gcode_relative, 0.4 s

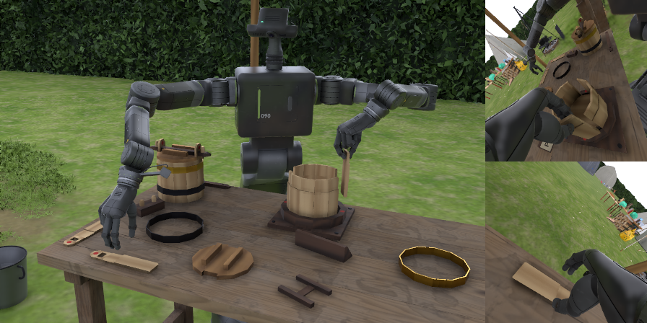R 625 -502 75, 0 0 -100, 87 -50 0, 54, tips 15 12 125, 24 81 125, 6 81 126, -10 40 66, -21 39 59. L 405 165 220, 1 -7 -100, 0 100 -7, 4, tips 14 -37 124, 23 -55 125, 7 -56 125, -10 -43 56, -22 -42 51. Base. Camera 1738 -306 638, -95 10 -31, 11 99 0

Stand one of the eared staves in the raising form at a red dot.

T1 G91 G1 X-0.4 Y-0.1 Z-28.5 A0.0 B0.0 C0.0 S54.5
T2 G91 G1 X-1.6 Y-1.6 Z-9.0 A-1.8 B0.1 C2.0 S0.0
T2 M100 (index) 0.3 -1.1 0.4
